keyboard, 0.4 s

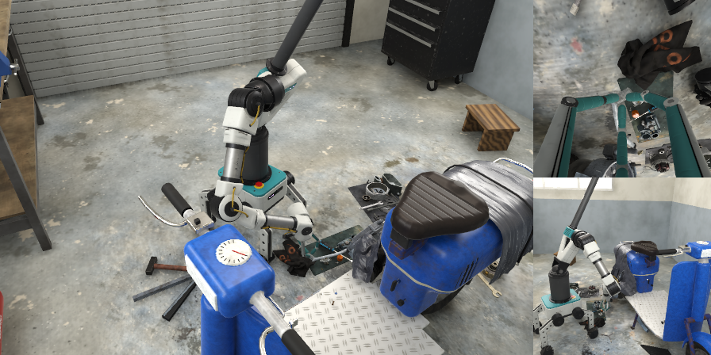R 202 1511 1367, 23 97 13, 29 -19 94, 14, tips 0 -13 199, 12 7 200, -11 6 199. Base. Camera 1680, 0 62 79, 100 0 0

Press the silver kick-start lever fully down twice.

> d2 f14 w4 i1 l1
